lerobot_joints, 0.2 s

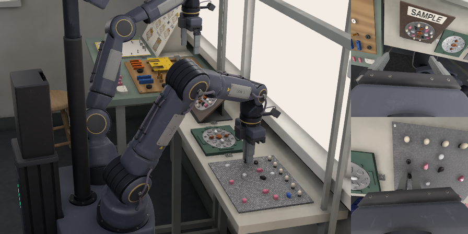R joints -16 28 -1 90 -20 68 21, 487 -143 31, 0 0 -100, 5 -100 0, 11. L joints -2 24 -3 42 -21 112 -9, 492 351 259, 0 0 -100, 0 -100 0, 110. Torso joints 378. Base. Camera -297 -1476 857, 34 85 -41, 93 -37 1
{"right_j1.pos": -16.5, "right_j2.pos": 27.8, "right_j3.pos": -1.1, "right_j4.pos": 90.0, "right_j5.pos": -20.3, "right_j6.pos": 68.5, "right_j7.pos": 20.9, "right_grip.pos": 10, "left_j1.pos": -1.6, "left_j2.pos": 23.7, "left_j3.pos": -2.8, "left_j4.pos": 41.8, "left_j5.pos": -20.5, "left_j6.pos": 112.4, "left_j7.pos": -9.3, "left_grip.pos": 100, "t1.pos": 378.1, "forward.pos": 0.0, "left.pos": 0.0, "turn_left.pos": 0.0}

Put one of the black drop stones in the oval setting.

{"right_j1.pos": -18.2, "right_j2.pos": 28.0, "right_j3.pos": 0.0, "right_j4.pos": 86.9, "right_j5.pos": -20.0, "right_j6.pos": 72.4, "right_j7.pos": 20.1, "right_grip.pos": 0, "left_j1.pos": -1.5, "left_j2.pos": 23.8, "left_j3.pos": -2.8, "left_j4.pos": 41.8, "left_j5.pos": -20.5, "left_j6.pos": 112.4, "left_j7.pos": -9.3, "left_grip.pos": 100, "t1.pos": 378.1, "forward.pos": 0.1, "left.pos": 0.0, "turn_left.pos": 0.0}
